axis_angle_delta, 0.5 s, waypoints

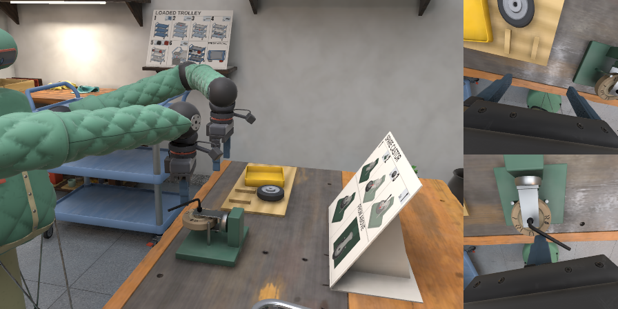R 654 149 130, 0 0 -100, 44 -90 0, 0. L 619 393 159, 0 0 -100, 27 -96 -1, 110. Camera 1207 -606 557, -46 83 -31, 87 49 1

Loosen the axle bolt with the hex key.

right position: 5.9 4.9 -0.2; rotation: -0.47 0.09 -0.88 0.9
left position: 0.1 0.3 -0.2; rotation: -0.62 0.46 0.63 0.1
